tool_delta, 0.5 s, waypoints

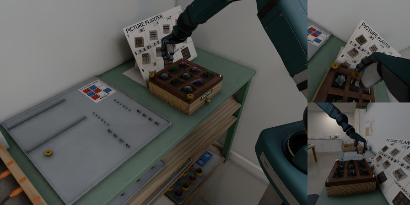R 58 554 952, 0 100 -1, -42 0 91, 19, tips 15 29 124, 24 63 126, 6 63 125. Base. Camera 730, -1 65 76, 100 1 0

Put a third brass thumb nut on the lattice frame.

R372592511499500519485t502511497i499493498m500496499 B500500500
